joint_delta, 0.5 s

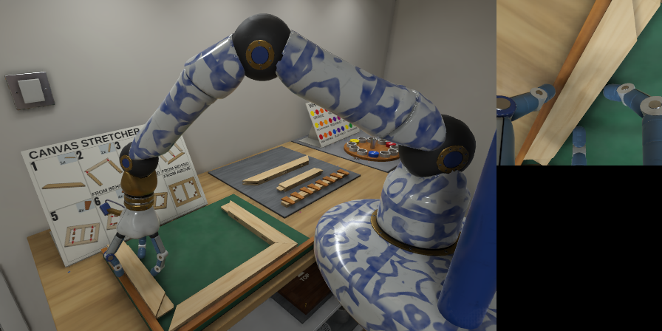R joints -47 55 -10 82 25 39 115, 474 404 843, 1 18 -98, -2 -98 -18, 66, tips 0 -41 147, 35 21 147, -35 20 146. Torso joints 571. Base. Camera -91 556 1325, 69 -59 -42, -66 -75 -2

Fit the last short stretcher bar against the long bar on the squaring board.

R556576508295454635410518t500490500i508504500m492505500 B500500500
